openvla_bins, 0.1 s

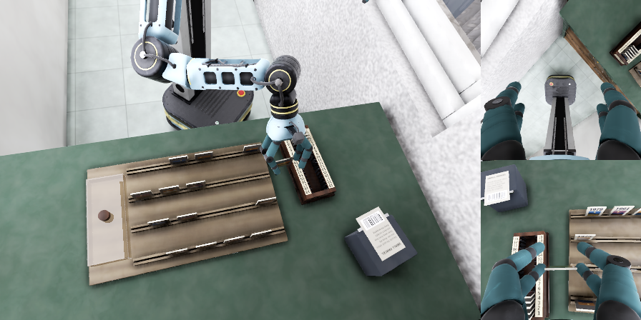R 116 7 693, 13 82 56, -97 23 -12, 46, tips 19 -31 131, 19 31 131, -19 32 131, -19 -32 131. L 320 -446 685, -10 39 92, -54 76 -37, 112, tips 19 66 131, 19 -66 131, -19 -66 131, -19 66 131. Base. Camera 759, 10 -39 -92

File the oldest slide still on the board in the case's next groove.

139 118 133 128 130 126 105 128 128 128 128 128 128 128 127 127 128 129 128 128 128 128 128 128 128 255 128 128 128 128 128 128 128 128 128 128 128 128 128 128 128
